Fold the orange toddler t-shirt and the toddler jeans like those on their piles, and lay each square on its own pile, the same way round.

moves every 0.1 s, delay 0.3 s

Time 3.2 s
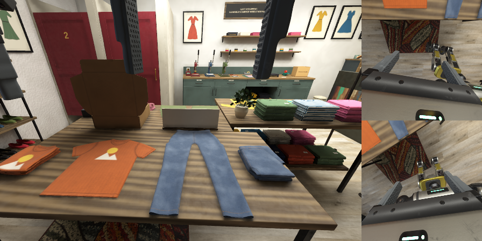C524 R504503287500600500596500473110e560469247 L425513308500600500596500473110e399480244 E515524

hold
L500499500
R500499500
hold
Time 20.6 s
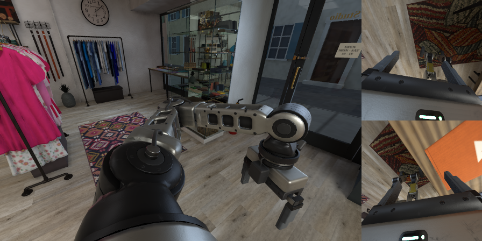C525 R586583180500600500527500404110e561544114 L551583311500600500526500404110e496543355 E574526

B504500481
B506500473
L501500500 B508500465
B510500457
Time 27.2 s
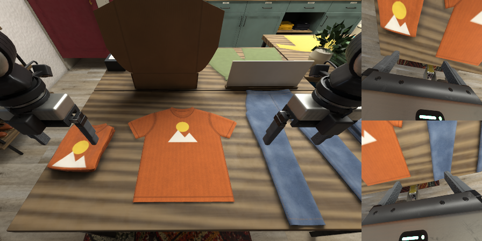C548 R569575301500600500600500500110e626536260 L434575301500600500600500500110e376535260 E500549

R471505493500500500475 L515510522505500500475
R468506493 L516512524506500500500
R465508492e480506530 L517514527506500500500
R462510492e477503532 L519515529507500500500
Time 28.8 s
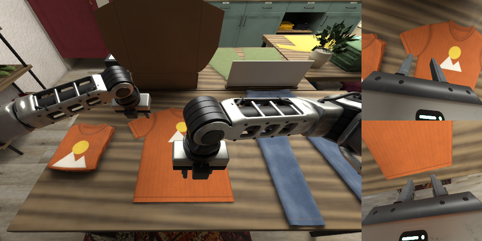C548 R509598289500600500600500500045e582552299 L465603350500593538600500499045e403554289 E500549

R471525496 L516522529507500499500
R474526497 L515522528506500500500
R477527498 L514521526505500500500
R479526498 L512519523504500500500
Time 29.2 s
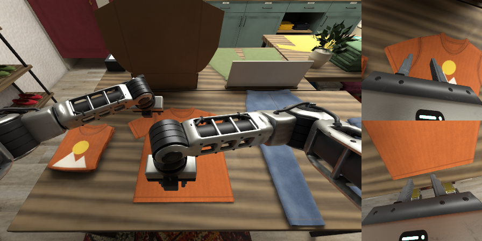C548 R494609287500600500600500500045e566559300 L473613364500587548600500500045e414559293 E500549

R482523498e483508496 L510517520504500500500
R485520499e486505497 L508515517504500500500
R488517499 L507512514503500500500
R493509499 L504507508
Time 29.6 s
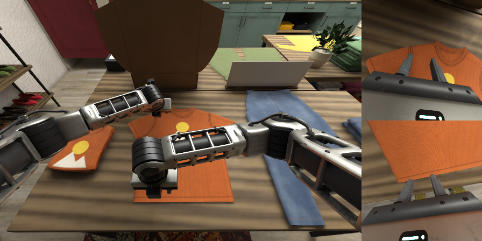C548 R485620286500600500600500500045e557565298 L479622374500584554600500500045e425563296 E500549

hold
R500500500
hold
hold
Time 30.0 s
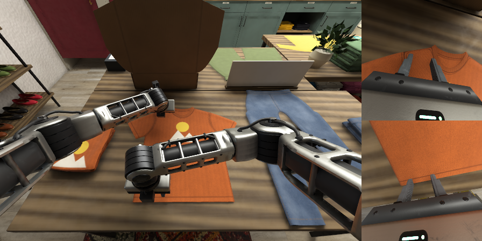C548 R480626285500600500600500500045e552567297 L481626379500582557600500500045e432565297 E500549

R500502500 L500502501
R500505500 L500504501
R500508499 L500506501
R500509499 L499508500
R500509499 L499508500
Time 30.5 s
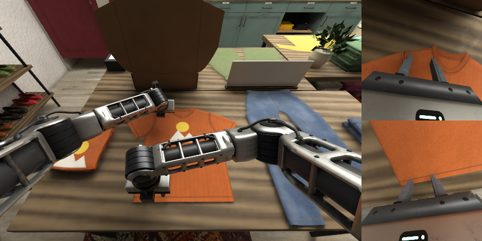C548 R480626285500600500600500500045e552567297 L481626379500582557600500500045e433565297 E500549

R501509500 L499508501
R501508500 L499507501
R500507500 L500505500
hold
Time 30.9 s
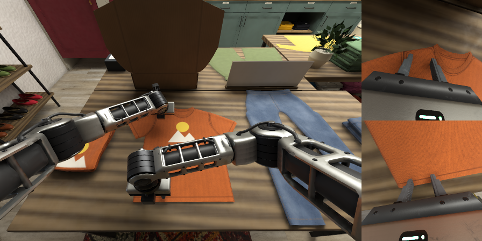C548 R480630285500600500600500500045e552569296 L481629380500582557600500500045e434566296 E500549

L500502500
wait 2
R500501500500500500497 L500502500500500500497
hold
R500501500500500500497 L499502500500500500497
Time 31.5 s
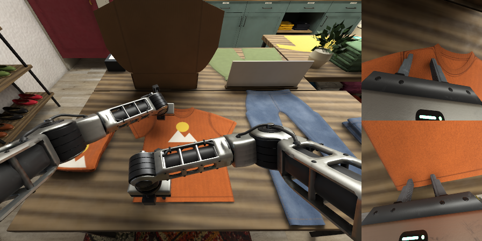C548 R481632285500600501600500500045e552570295 L481631380500582557600500500045e435567296 E500549

hold
R500501500500500500497 L499502500500500500497
hold
R500501500500500500497 L499502500500500500497
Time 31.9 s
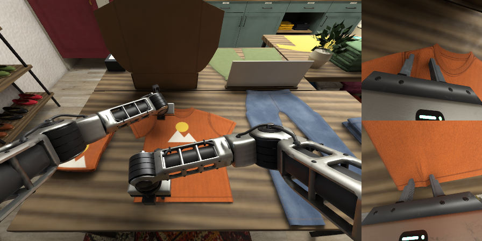C548 R481632285500600501600500500039e552570295 L481631380500582558600500499039e434567296 E500549

hold
R500501499500500500497 L499502500499500500497
hold
R500501500499500500497 L500502500500500500497
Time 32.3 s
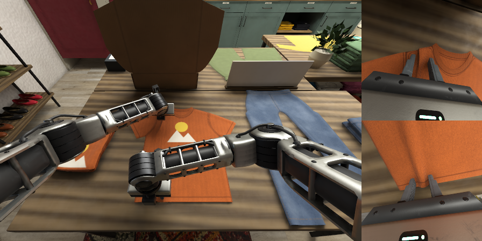C548 R481632285500600501600500500033e552570295 L481631380500582558600500499033e434567296 E500549

Le500497502
R500501500500500500497 L499502500500500500497
hold
R501501500500500500497 L499502500499499500497
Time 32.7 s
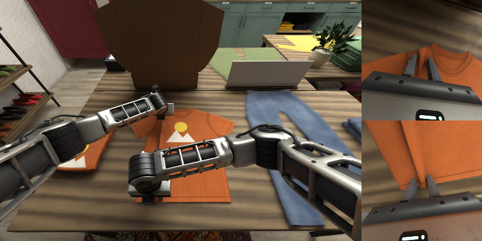C548 R480632285500600500600500500027e552570295 L481631380501582558600500499027e434567296 E500549

hold
R500501500500500500497 L499502500500500500497
hold
R500501500500500500497 L499502500499500500497
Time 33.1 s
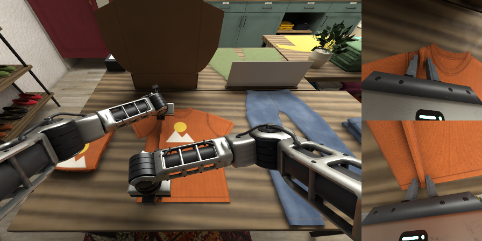C548 R481632285500600501600500500021e552570295 L481631380501582558600500499021e434566297 E500549

hold
R501501500500500500497 L500502500500500500497
hold
R500501500500500500497 L499502500500500501497
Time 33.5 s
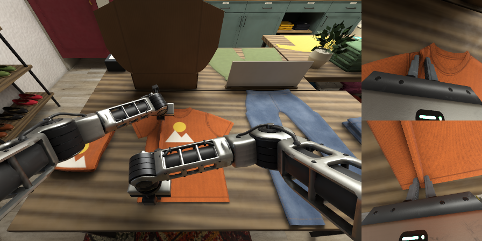C548 R480632285500600501600500500016e552570295 L481631380501582558600500499016e434566297 E500549

hold
R500501500499500500497 L499502500499499500497
hold
R501501500500500499500
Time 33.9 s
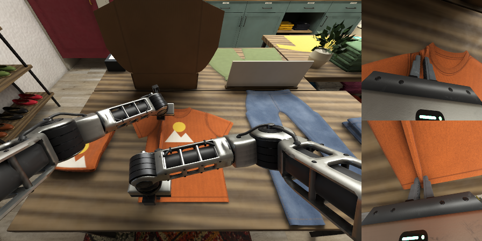C548 R481632285499600501600501500010e552570295 L481631380501582558600500499010e434566297 E500549

hold
hold
hold
hold
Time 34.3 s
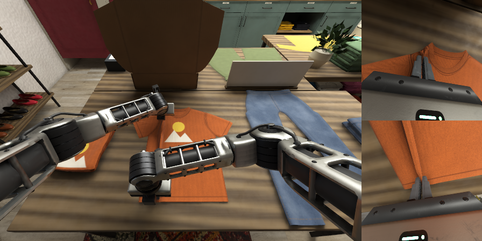C548 R480632285500600500600500500005e552570295 L481631380500582557600500500005e434566297 E500549

hold
hold
R500502500
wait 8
R501495500500500500497 L500496500500500500497
R502488499 L501489500
R503482499 L503481501
R505478500 L504478500
R506476500 L506475501
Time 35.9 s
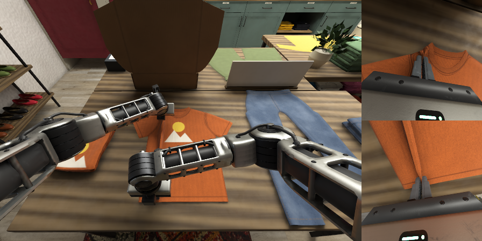C548 R481632285500600501600500500004e552569295 L481631380500582557600500500005e434566297 E500549

R508475500500500500504e507488508 L507474501500500500504
R509473499 L510473500
R511473499 L511473500
R513474500 L513474500
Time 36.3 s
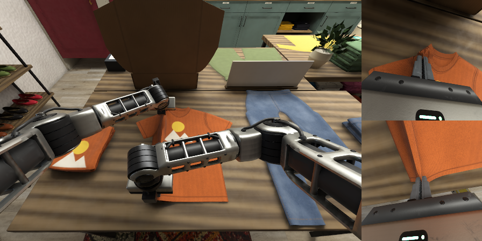C548 R483623285500600501600500500003e554567297 L482621380500582558600500500003e432563298 E500549

R514475500 L514475501
R516476500 L516476500e509487507
R518476500 L519476500
R521477500e519478508 L521477500
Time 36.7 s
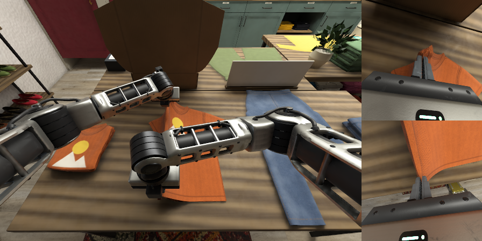C548 R487611285500600501600500500003e558561300 L487609380500582557600500500004e433558300 E500549

R523479499e521474508 L523479500
R525481499e523481503 L524480501
R526482500 L526482500
R526484500e526486499 L526483500
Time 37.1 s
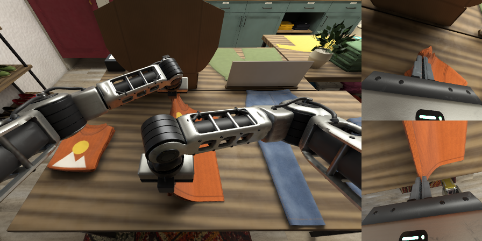C548 R495600285500600501600500500003e565555302 L495599380500582557600500499004e439553303 E500549

R525486500e525479499 L525486500
R523488500e525479498 L524488500
R522490500 L523490500
R520493499 L519492500
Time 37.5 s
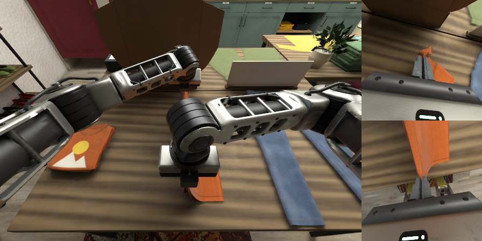C548 R506592284500600501600500500003e575548303 L506591380500582557600500500004e448549305 E500549

R516494500 L515494500
R509497500 L509497500
hold
hold
